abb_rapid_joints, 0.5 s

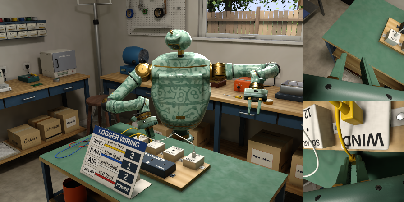R joints 43 46 -51 126 -163 94 62, 451 -154 913, 40 29 -87, -38 -81 -44, 12. L joints 128 82 -115 119 -117 60 10, 520 364 1106, 67 -19 -71, -27 -96 1, 32. Torso joints 334. Base. Camera 1916 20 1603, -95 -11 -30, -11 99 -3
T_ROB_R: MoveAbsJ [42.5,46.4,-50.6,125.7,-162.6,93.5,62.2], vmax, fine, tool0;
T_ROB_R: g_MoveTo 11.9;
T_ROB_L: MoveAbsJ [128.3,82.5,-115.5,118.6,-117.4,60.2,9.7], vmax, fine, tool0;
T_ROB_L: g_MoveTo 31.9;
Set_torso [333.5];
Set_base [0.0,0.0,0.0];

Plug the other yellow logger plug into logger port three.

T_ROB_R: MoveAbsJ [46.0,46.7,-50.3,127.5,-162.0,97.6,62.4], vmax, fine, tool0;
T_ROB_R: g_MoveTo 0.0;
